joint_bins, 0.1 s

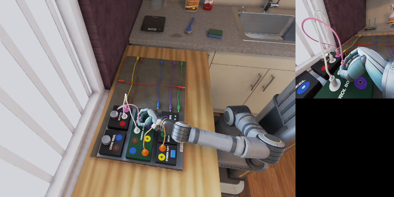R joints -102 59 -101 105 15 36 114, 539 136 958, 83 12 -55, 17 -98 4, 0, tips 16 28 91, 15 47 92, 5 31 83. Torso joints 357. Base. Camera 436 521 1623, 9 -61 -79, -99 -14 -1

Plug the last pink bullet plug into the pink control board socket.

128 128 128 128 128 128 128 0 128 128 128 128 128 128 128 128 128 128 128 128 128
